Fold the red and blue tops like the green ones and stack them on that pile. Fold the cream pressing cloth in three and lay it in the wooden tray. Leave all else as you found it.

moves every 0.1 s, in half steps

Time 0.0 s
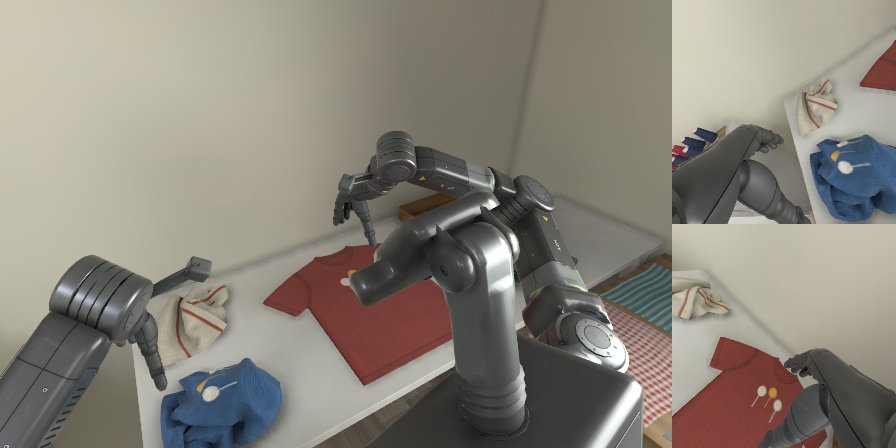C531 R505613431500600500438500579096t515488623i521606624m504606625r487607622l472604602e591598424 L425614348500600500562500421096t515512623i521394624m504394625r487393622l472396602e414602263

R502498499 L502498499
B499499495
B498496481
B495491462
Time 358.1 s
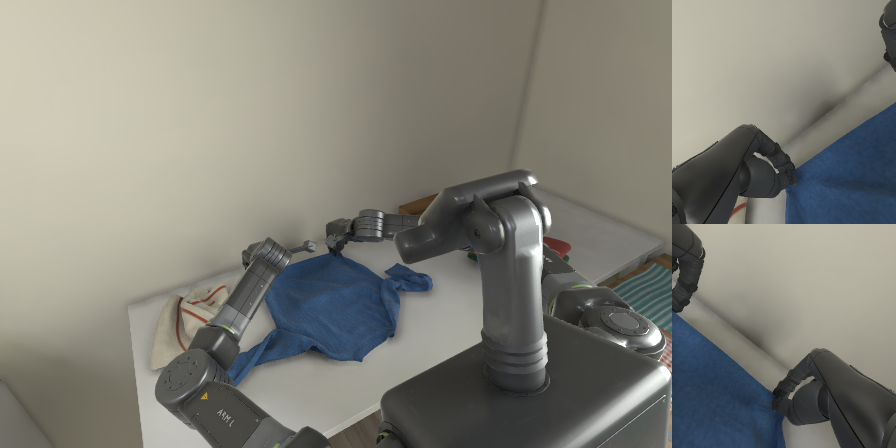C531 R491661480482595527449468579000t515537625i521551626m509552627r488547622l472549609e589622428 L445662458485594530540533415000t517461626i521447626m509448627r488453622l472451609e438634348

R508520477 L514518479
R509514479 L512512480
R508510482 L512510484497500499500
R506506490496500497500 L505508493495500498500
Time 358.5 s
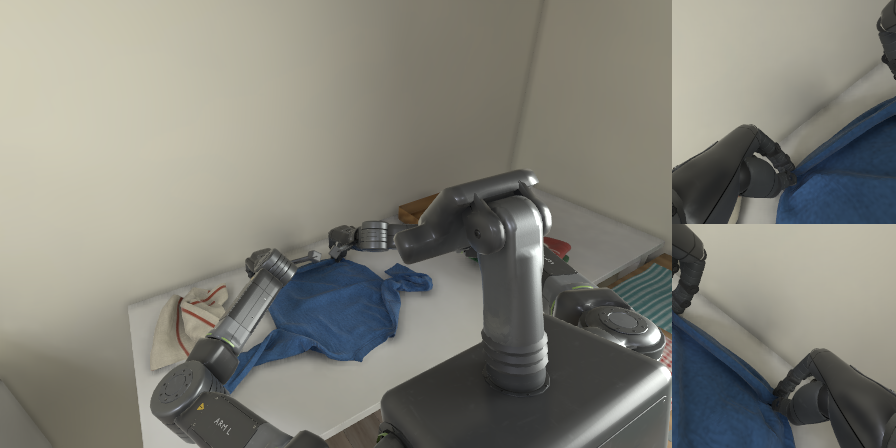C531 R492664477481594529449466579000t515537625i521551626m509552627r488547622l472549609e592625428 L447664455485594531540534415000t517461626i521447626m509448627r488453622l472451609e436638345

R499506498491500496500 L500506500491502496500
R496504509489500492500 L496502509490500494500
R493504513489500492500 L493500513488500495500
R494502510493500495500 L494498510
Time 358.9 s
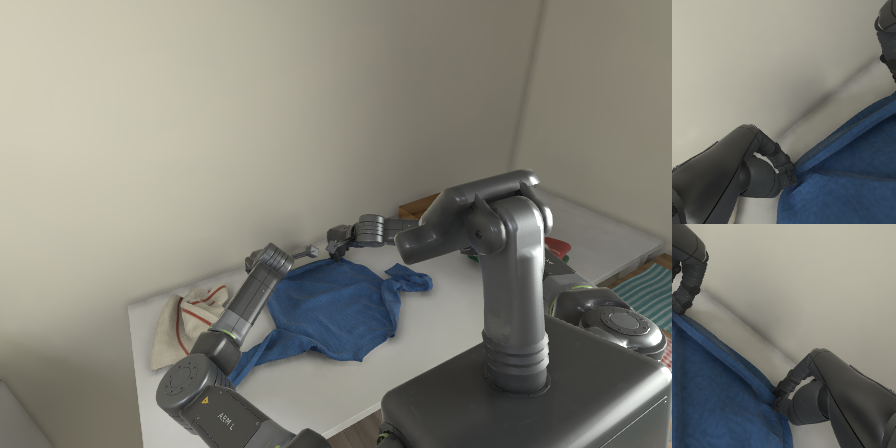C531 R491665478485596522448473581000t515537625i521551626m509552627r488547622l472549609e589624428 L446665456488596524541527413000t517461626i521447626m509448627r488453622l472451609e438636347

R498502505 L496498505
L500498500499500498500
hold
hold
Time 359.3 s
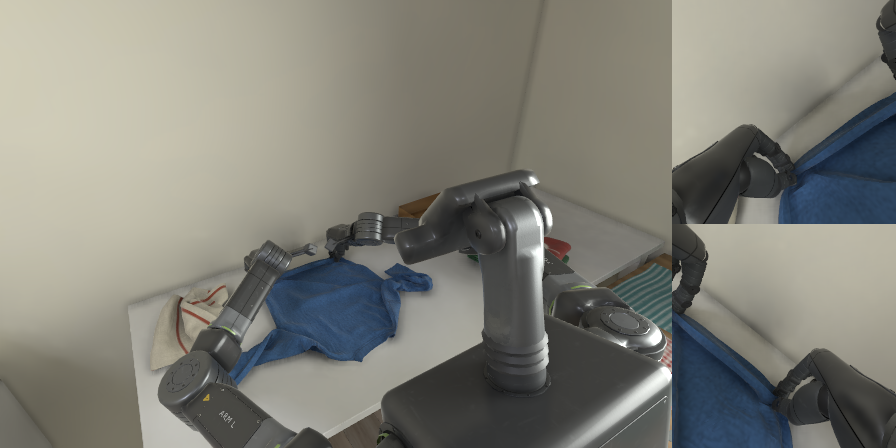C531 R491665479485597522448474581000t515537625i521551626m509552627r488547622l472549609e588624428 L446665456489597523541526413000t517461626i521447626m509448627r488453622l472451609e439636348

hold
R500502500499500498500t504536482i498481491m496489494r500502500l499502500 L500498500t502464481i498517492m496512493r500498500l500498500
R499502503495500496500t502517493i499497498m496500497r499511501l499508501 L500498500497500499500t500483492i499504497m496500497r499489501l498491501e504490507
R499502503493500495500t501494498i500512500m496514499r499523502l498521501 L499498503494500497500t498508498i499489499m497486499r499480501l499480501
R500502504493500495500t501484499i500519499m498515499r500517500l500519500 L499498503491500496500t498517499i499483500m500481499r500476501l500479500
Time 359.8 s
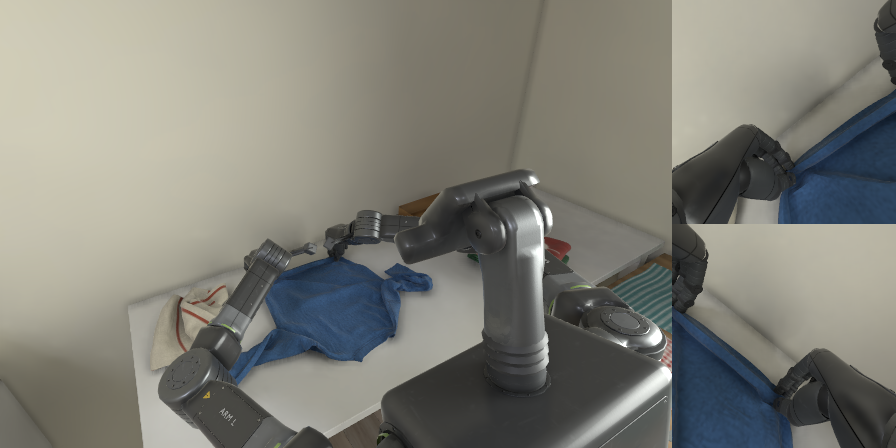C531 R491665479488597519447477582002t514539624i521555626m505557626r487558623l471558610e587623428 L446665457490597521541524412001t516460624i521444625m504445625r487443623l470442610e439634349

R497500504493498495500t501480500i500519499m499515499l501515499 L497498504491500496500t499521500i499482500m500482500r501485499
R497500504492498493500t500481501m500509500r501506498 L497496504491500496500t500514500i500489500m500491500l501492499
R497502504489500492500t500484501i500504500l501504499 L499498503488500495500t500509500i500497500l501497500
R498502505489500492500i500499500m500501500r500504500 L499500503488500495500
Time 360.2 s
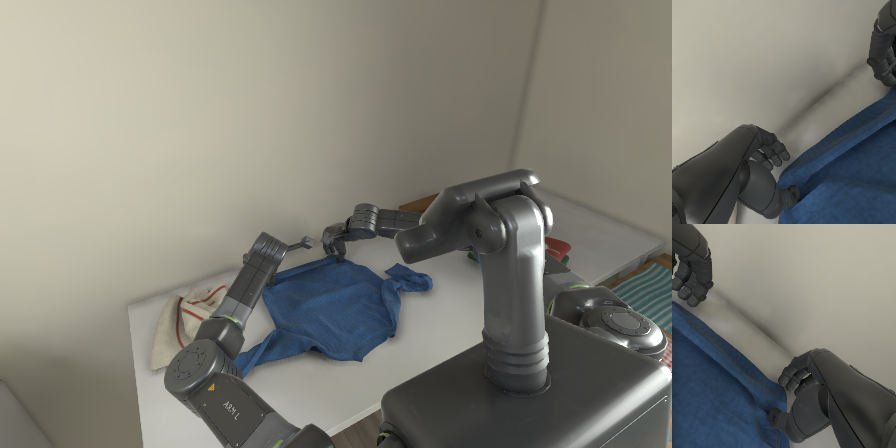C531 R490665480491599514446483582033t515524623i521573625m504571625r488569621l472572610e583622427 L445665457493598516542517411034t515478624i521427625m504428625r488428622l472427609e441632352

R497502504490500494500t500490501 L497498504491500496500i500501500
R499502503493500495500e478492498 L499498503493500495500
R500502500494500494500 L499498503494500497500m500501500
R500502500495500496500t500497500 L498498501494500497500t500500501
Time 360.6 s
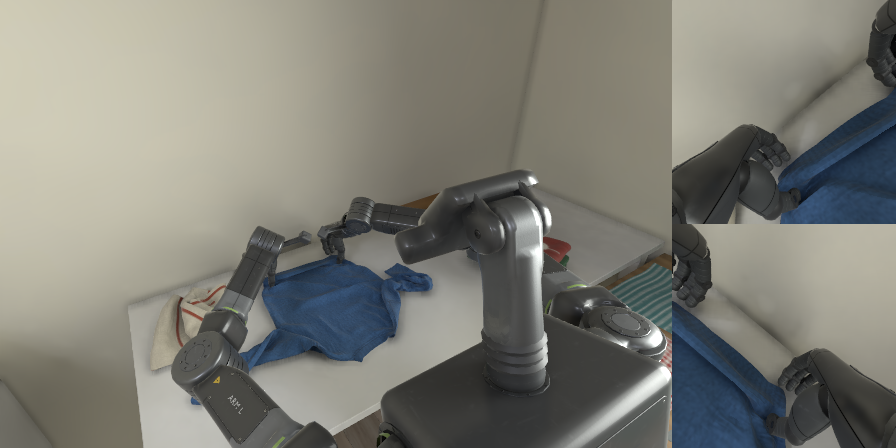C531 R490665481495600507445492583040t515517624i521571625m504571625r488572622l472574609e580620427 L445666458496600508542509410037t515481624i521429625m504428625r488428622l472426610e443631354

Rt500499500 L500496500t500499501
Rt500500501
Rt500501501 Lt500498500
Rt499502501 Lt500498500
Rt499503500
Rt499503500 Lt500498500
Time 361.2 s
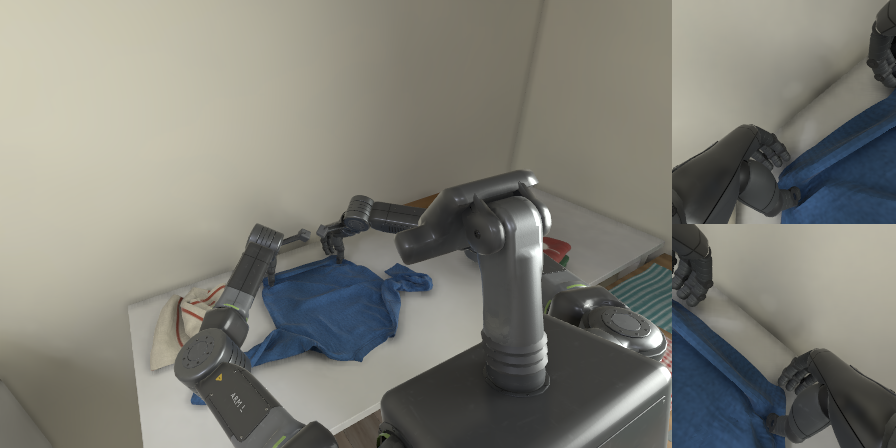C531 R490665481496600506445493583039t515518625i521571625m504571625r488572622l472574609e579620427 L445665458497600507542507410035t515479625i521429625m504429625r488428622l472426610e444630355

R502492499t500504500 L499488498
R502472499t500504500 L501468497
R504454498t500504500 L500450496
R506442494t500502500 L501442493498500501500
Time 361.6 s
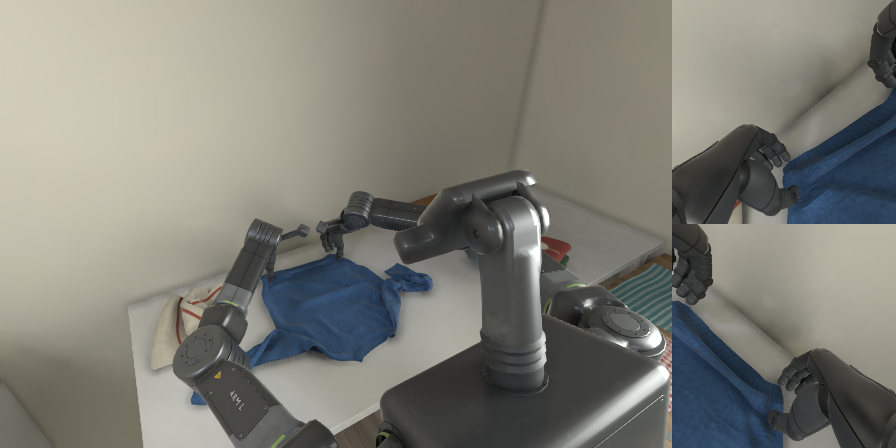C531 R490663481496600506445493583035t515522625i521571625m504571625r488572622l472574609e579618427 L445662458497600507543507410034t515478625i521429625m504429625r488428622l472426610e444628355

R510442493t500501500 L501442490
R510442493500498500500t500499500 L502444487e498468501
R515444490 L502444483500502500500
R519438485500496500500 L503438476500504500500
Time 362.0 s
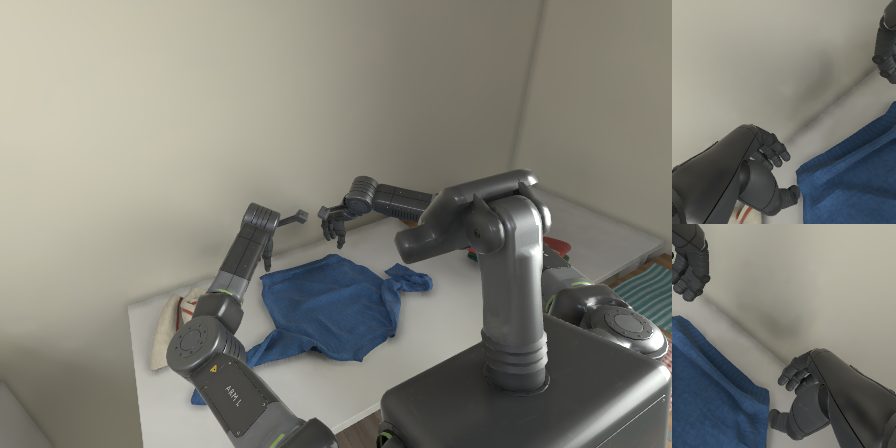C531 R491652480496600506445493583034t515523625i521571625m504571625r488572622l472574609e581613427 L445652457497600506543507410034t515478625i521428625m504429625r488428622l472426610e442622355

R526436477500496500500 L506434465500506500500
R535432472500496500500e531466503 L507432455
R542432464499496498500e542466502 L511432444500504500500
R550432457499496498500e548468501 L514432433497504499500
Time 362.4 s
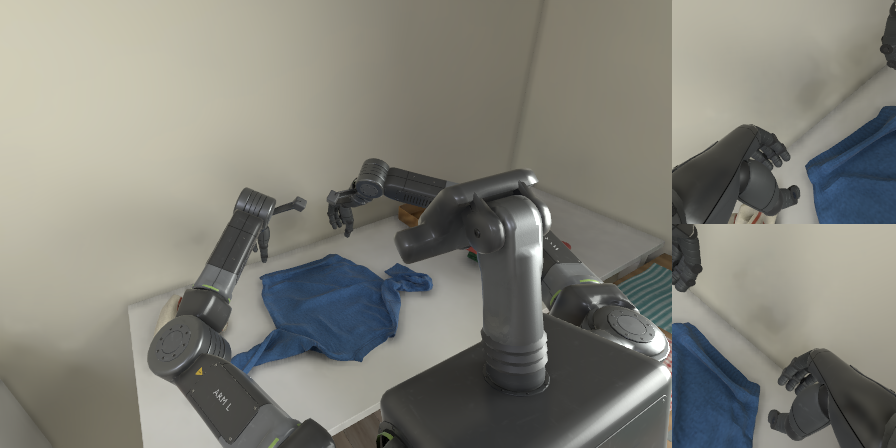C531 R498638475496600506442493581034t515522625i521571625m504571625r488572622l472574609e588607428 L446637448497600507540507408034t515478625i521428625m504429625r488428622l472426610e438618350

R556438449499494498500e559478500 L518438424497504499500
R563440443e564476497 L519440417499504498500
R568448440497496499500 L521448409499504498500
R567454439497496499500 L522452406497504499500
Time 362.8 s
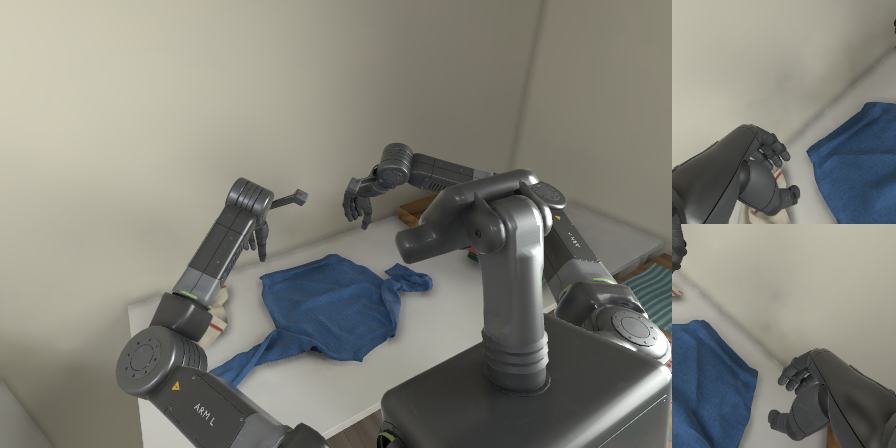C531 R510627464496600506440493580034t515522625i521571625m504571625r488572622l472574609e601602427 L449626433497600506537507407033t515478625i521428625m504429625r488428622l472426610e431614342

R567462439 L523460408497504499500
R566468441499496498500 L522468411498504501500e472490453
R564472442 L521474413498504501500
R561478444497496499500 L520478416499504498500
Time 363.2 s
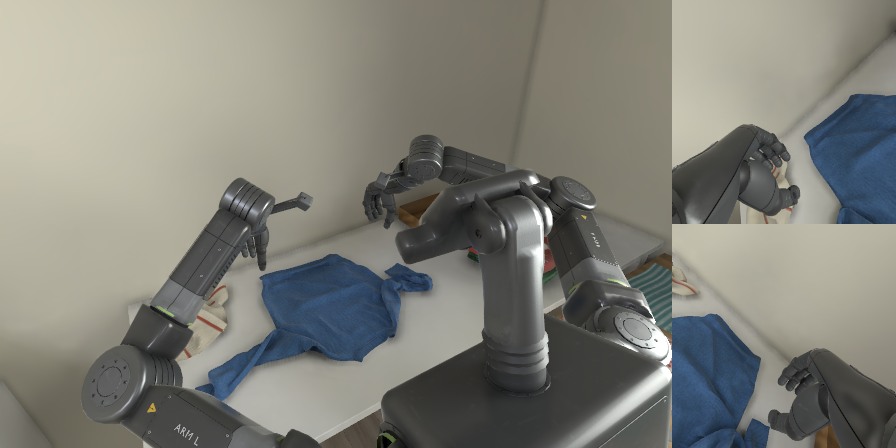C531 R522620453497600505438494578034t515522625i521571625m504571625r488572622l472574609e614600425 L454620415497600506535506406033t515478625i521428625m504429625r488428622l472426610e425612333

R556482449e553492485 L519482422
R556486452 L517488427
R543490461500498500500 L514490442497502499500
R523494479 L508494468
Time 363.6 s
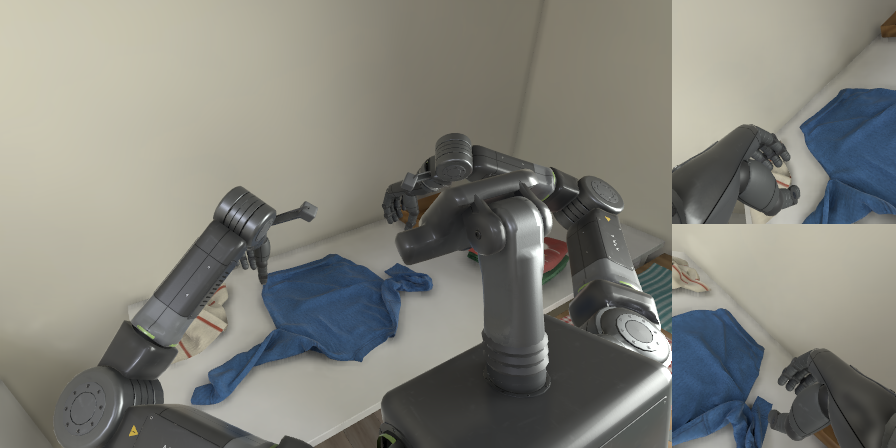C531 R533618444496600505437494577034t515522625i521571625m504571625r488572622l472574609e624599422 L457617401498600506533506406033t515478625i521428625m504429625r488428622l472426610e422612325

hold
hold
R499500498
R499498498t500504500i500498500m500498500r500497500l500497500 L504498500t500496500i500503500m500503500r500503500l500502500
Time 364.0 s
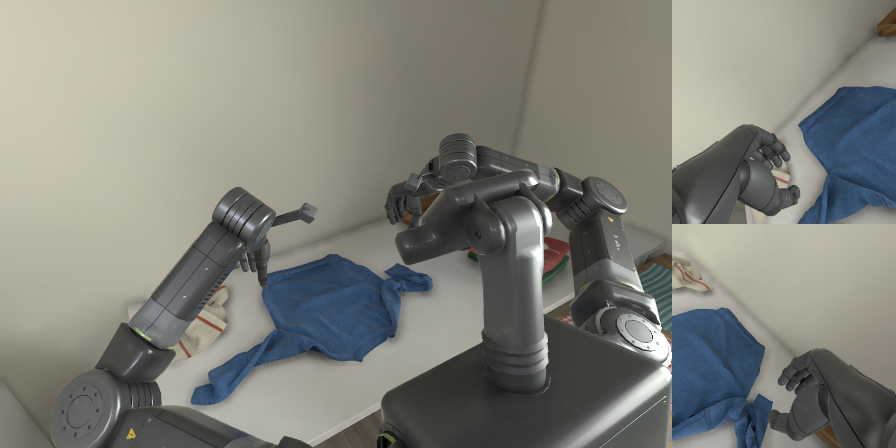C531 R533618443497600504437494577034t515522625i521571625m504571625r488572622l472574609e625600422 L457617400498600505533505406033t515478625i521428625m504429625r488428622l472426610e422612325

R490504510499498498500t500504499i500499500m500499500r500496500l500496500 L522500502500504500500t500495499i500502500m500501500r500504500l500504500
R478510526499496498500t501516496i500493498m500497499 L539502509500508500500t501483496i500508499m500504499
R469516535499496498500t500502500i500497500m500497500 L553508514498512501500t500497499i500501500m500501500
R466518539499496498500t501510498i500495499 L557510517497514499500t501490497i500506498m500503499
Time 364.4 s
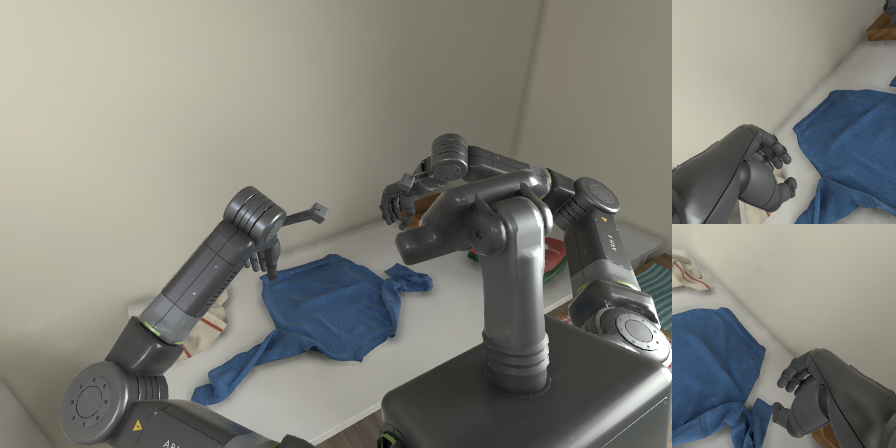C531 R531619446497600504435496576022t515531623i521567624m504569624r488568622l472570609e621600423 L462618402498600505530505405019t516467623i521434625m504432625r488432622l472430610e424612329

R466520539499494498500t500494502i500502501m500500501 L562510519497514499500t499508502i500499501m500500501e518498538
R463522541497494499500t500495501i500501501m500500501 L567512518499516498500e521498539
R459524543498494501500 L573516522499518498500t499508502
R459530545499494498500 L576522523497518499500i500499500
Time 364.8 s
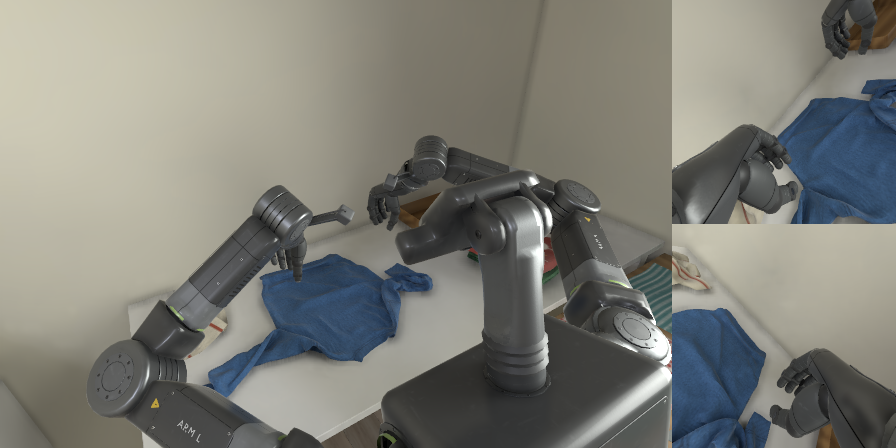C531 R522624456498600502432498573026t515527624i521567625m504568626r488568622l472570609e614603426 L476621406499600503518503402025t515473624i521433626m504432626r488432622l472430610e428612337

R457534546499492498500 L581526527497520499500
R454536545499492498500 L584528529497520499500
R455540543499492498500e454516507 L586532533497522499500
R456542540499492498500e453514505 L585536536497522499500
